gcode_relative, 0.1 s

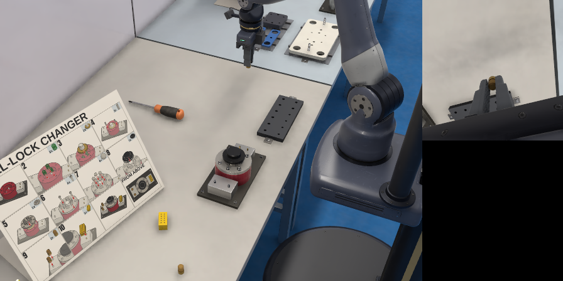R 476 -182 134, 0 -1 -100, -1 -100 1, 13. Base. Camera 5 1190 1069, 30 -69 -66, -91 -40 0

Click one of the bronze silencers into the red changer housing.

G91 G1 X-4.7 Y23.9 Z0.2 A0.0 B0.0 C0.0 S7.4
